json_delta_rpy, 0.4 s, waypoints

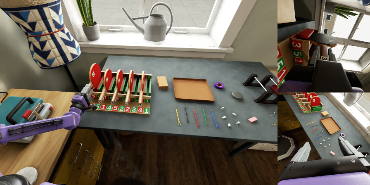R 446 -492 321, 53 60 -60, 85 -33 41, 94. L 569 397 125, 100 6 1, -1 0 100, 27. Camera 129 16 639, 67 13 -73, 20 -98 0

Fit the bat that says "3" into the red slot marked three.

{"right": {"position": {"x": -0.4, "y": -0.1, "z": 0.1}}, "left": {"position": {"x": 0.1, "y": 0.0, "z": -23.1}, "rotation": {"roll": 0.1, "pitch": -0.3, "yaw": 0.0}, "grip": 0.19}}
